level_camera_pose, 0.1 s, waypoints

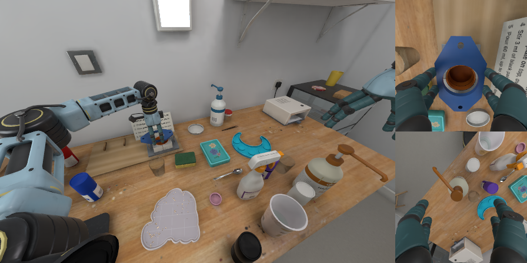R 418 202 274, 0 100 0, -92 0 39, 112, tips 18 -66 131, 19 66 131, -19 66 131, -19 -66 131. L -200 419 488, 0 100 0, -38 0 92, 79, tips 19 47 131, 19 -49 131, -19 -49 131, -19 47 131. Base. Head 23 39. Camera 514, 0 63 77, 100 0 0
R605551319500600500408500539112t500500500i500500500m500500500r500500500 L450605372500600500462500592079t500500500i500500500m500500500r500500500 B500500500 E500500

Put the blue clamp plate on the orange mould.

R604551318500600500408500539112t500499500 L453606373500600500462500592065t500476497i500538495m500537495r500465495
